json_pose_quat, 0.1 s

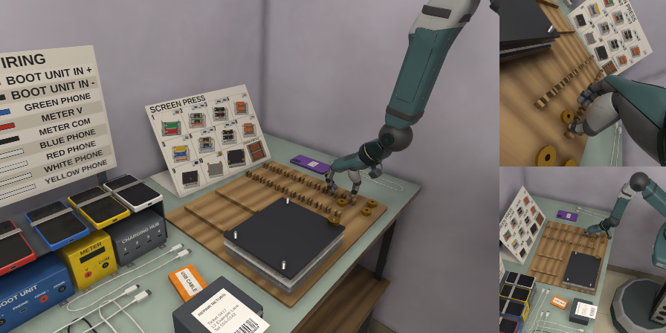R 541 2 62, 3 -16 -99, 98 21 0, 40, tips 15 19 124, 24 74 125, 7 74 125. Base. Camera 83 735 563, 68 -57 -46, -63 -77 1
{"arm": {"position": [0.541, 0.002, 0.062], "rotation": [0.064, 0.628, 0.774, -0.051], "gripper": 0.040, "thumb": [0.015, 0.019, 0.124], "index": [0.024, 0.074, 0.125], "middle": [0.007, 0.074, 0.125]}, "base": [0.000, 0.000, 0.000]}

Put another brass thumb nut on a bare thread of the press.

{"arm": {"position": [0.541, -0.001, 0.061], "rotation": [0.067, 0.629, 0.773, -0.053]}}
